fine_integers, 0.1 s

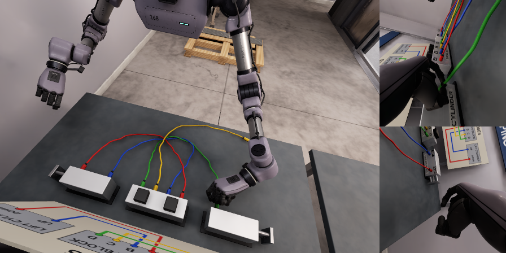R 435 -381 162, 47 -40 -79, 76 63 13, 11, tips 15 28 109, 23 65 110, 5 44 74, -11 40 66, -27 37 59. L 599 341 51, 67 -10 -74, -14 96 -25, 2, tips 15 -34 108, 22 -56 109, 5 -45 62, -12 -43 56, -28 -41 51. Base. Camera 778 227 700, -60 -8 -79, -24 97 9
43548,-38081,16181,11082,22305,-2054,1145,1530,2789,10850,2253,6514,10992,500,4355,7420,-1133,4032,6565,-2698,3732,5949,59866,34135,5090,-2828,23994,-2457,210,1535,-3352,10806,2173,-5648,10934,500,-4474,6209,-1183,-4344,5561,-2787,-4074,5059,0,0,0

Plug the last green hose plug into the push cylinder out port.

43682,-38088,16233,11067,22315,-2066,1168,1534,2784,10852,2302,6597,10939,500,4339,7374,-1157,4057,6501,-2704,3730,5957,60432,34227,5350,-2842,23460,-2481,50,1938,-5654,9508,1972,-3446,9226,500,-4476,6200,-1175,-4353,5564,-2769,-4085,5061,-1,0,-1
